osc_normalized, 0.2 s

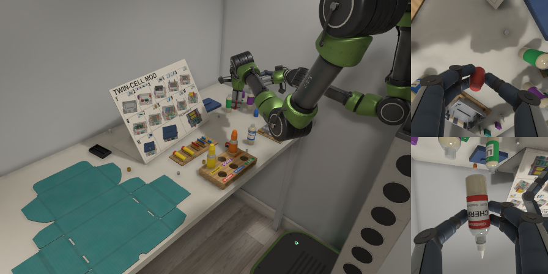R 573 -202 1004, 89 35 -30, -39 92 -10, 25, tips 0 -23 145, 12 20 146, -12 18 146. L 561 -53 932, 6 -3 -100, 63 -78 6, 12, tips 0 14 143, 12 -15 146, -12 -16 146. Base. Camera -121 891 1545, 55 -61 -57, -73 -69 3

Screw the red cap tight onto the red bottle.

[0.074, -0.082, 0.044, -0.004, -0.102, -0.296, 0.85, 0.000, 0.000, 0.000, 0.000, 0.000, 0.000, 0.000, 0.000, 0.000, 0.049, -0.099, 0.195, -0.027, -0.055, 0.006, 1.00, 0.000, 0.000, 0.000, 0.000, 0.000, 0.000, 0.000, 0.000, 0.000, 0.000, 0.000, 0.000]
